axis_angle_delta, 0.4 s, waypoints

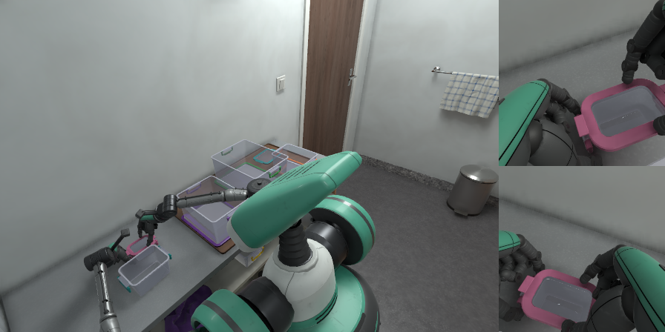R 691 131 69, 0 42 -91, 100 0 0, 33, tips 15 14 124, 15 80 125, 6 44 74, -10 40 66, -22 39 59. L 692 207 27, 1 -43 -90, -100 -2 0, 32, tips 15 -14 124, 15 -79 125, 6 -44 74, -10 -40 66, -22 -39 59. Base. Camera -167 347 866, 61 -58 -54, -71 -70 -6

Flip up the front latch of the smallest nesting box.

right position: 0.0 0.0 -0.1; gripper: 3.3; thumb: 0.0 -0.1 0.0; index: 0.0 0.0 0.0; middle: 0.0 0.0 0.0; ring: -0.1 0.0 0.0; little: 0.0 0.0 0.0
left position: 0.0 0.0 0.0; gripper: 2.9; thumb: 0.0 -0.5 0.0; index: 0.0 0.5 0.0; middle: 0.0 0.0 -0.1; ring: 0.0 0.0 0.0; little: 0.1 0.0 -0.1
base: 0.0 0.0 0.0
